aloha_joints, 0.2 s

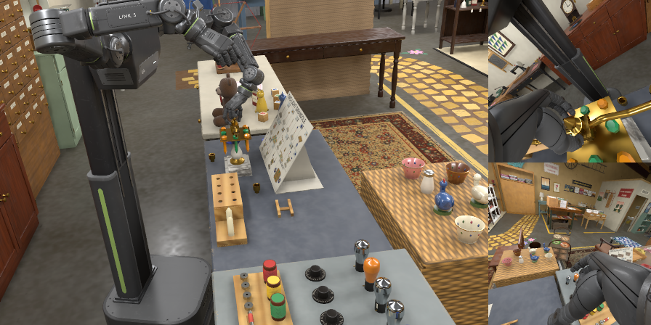R joints 4 113 8 111 100 -48 64, 502 -360 624, 21 44 -87, 90 -44 0, 53, tips 12 -5 104, 12 84 105, 5 37 62, -8 34 55, -18 33 50. L joints 84 46 -125 96 123 -61 -116, 369 207 223, 0 1 -100, 82 57 1, 32, tips 13 -17 104, 20 -62 106, 5 -61 105, -9 -34 55, -18 -33 49. Torso joints 925. Base. Camera 762 -1557 961, -18 87 -46, 98 17 -7
[1.471, 0.810, -2.178, 1.670, 2.150, -1.066, -2.022, 0.40, 0.013, -0.017, 0.104, 0.020, -0.062, 0.106, 0.005, -0.061, 0.105, -0.009, -0.034, 0.055, -0.018, -0.033, 0.049, 0.066, 1.968, 0.140, 1.944, 1.750, -0.845, 1.118, 0.65, 0.012, -0.005, 0.104, 0.012, 0.084, 0.105, 0.005, 0.037, 0.062, -0.008, 0.034, 0.055, -0.018, 0.033, 0.050, 0.925, 0.000, 0.000, 0.000]

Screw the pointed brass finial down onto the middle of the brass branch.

[1.440, 1.015, -2.159, 1.812, 2.143, -0.722, -1.594, 0.40, 0.012, -0.017, 0.104, 0.020, -0.062, 0.106, 0.005, -0.061, 0.105, -0.009, -0.034, 0.055, -0.018, -0.033, 0.050, 0.064, 1.969, 0.140, 1.943, 1.751, -0.845, 1.118, 0.65, 0.012, -0.005, 0.104, 0.012, 0.083, 0.105, 0.005, 0.037, 0.061, -0.008, 0.034, 0.055, -0.018, 0.033, 0.049, 0.925, 0.000, 0.000, 0.000]
